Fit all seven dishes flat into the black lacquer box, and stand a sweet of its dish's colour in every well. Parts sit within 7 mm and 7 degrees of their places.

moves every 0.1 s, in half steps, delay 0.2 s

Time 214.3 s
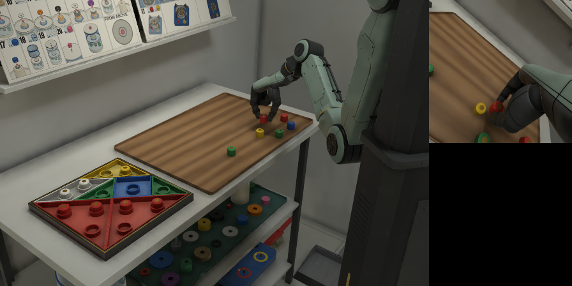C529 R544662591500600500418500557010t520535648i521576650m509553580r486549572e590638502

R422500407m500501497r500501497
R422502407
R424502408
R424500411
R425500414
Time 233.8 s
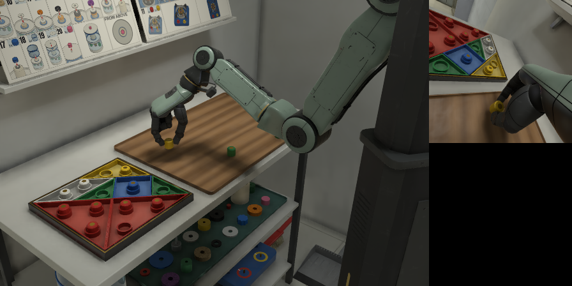C529 R469662547501600500403501476010t520536648i521578649m508554576r486552567e563632507

R397500442499466502500
R399502443499468502500
R410506448498470504500
R422510455498474504500
R442520468501482503500
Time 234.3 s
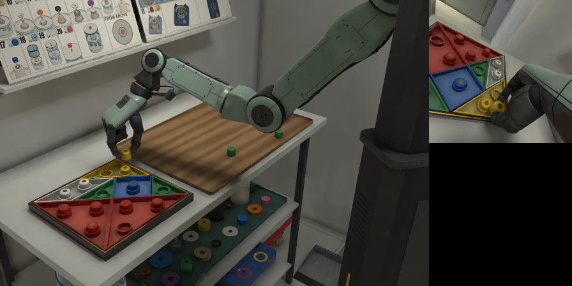C529 R440662530501600500416501446010t520536648i521578649m508554576r486552567e540619511

R468526483501490503500
R488522494
hold
hold
hold
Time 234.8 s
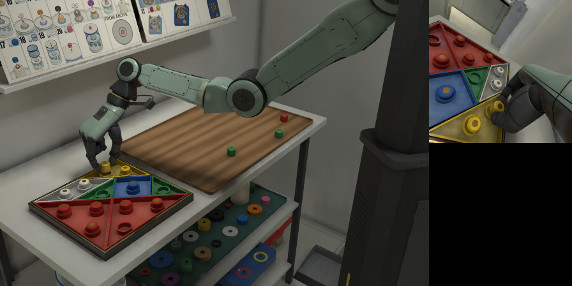C529 R430667524501600500423500436010t520536648i521578649m508554576r486552567e528609512

R501508503t501508499i501493499
R501514503500498500500t500503499i500497499
R499516502t500499500i500500499
R499516502i500500499
R502512501t500499500i500501500
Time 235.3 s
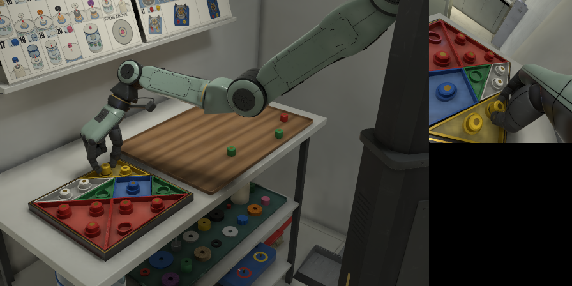C529 R430669524500600500424500435011t520536648i520578650m508554576r486552567e528609512

R501506498t500499500
Rt500498500i500502501
R500500500t500493500i499506500m500499502r500499502
Rt500489500i499510500m500499507r500498506
Rt500490500i499510500
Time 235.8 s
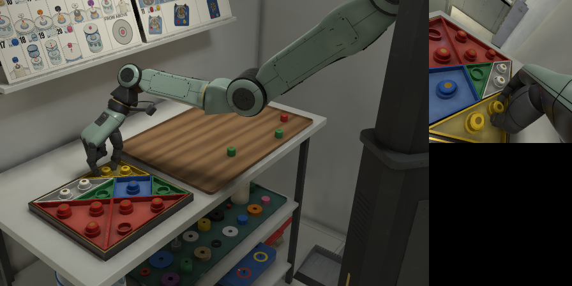C529 R430672524500600500424500436014t519534648i520580650m508554576r486552567e527609512

Rt500493500i500505500m500500507r500499506
Ri500502500m499500507r500499506
R500496500r500499506
R500480500r500499504
R507464504500502500500m500500502r500499502
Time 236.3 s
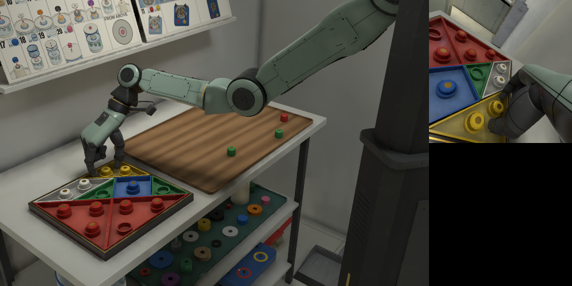C529 R430672524500600500424500436030t519522648i520590650m508552587r487550576e527609512

R535464523500506500500
R568472547500508500500
R591484563500512500500
R601494571498514499500
R604502572499514497500
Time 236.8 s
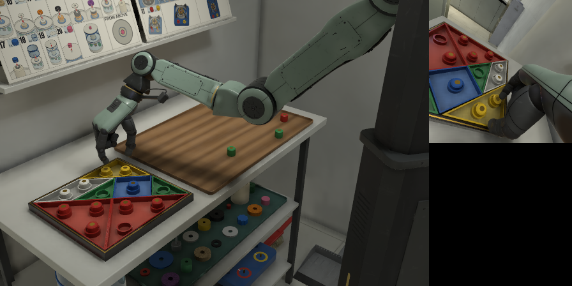C529 R440663531499600500420500439031t519522648i520591650m508552590r487548580e534614513

R604502572499514497500
R604502572499514497500
R606502573499514497500
R606502573499514497500
R606502573501514498500
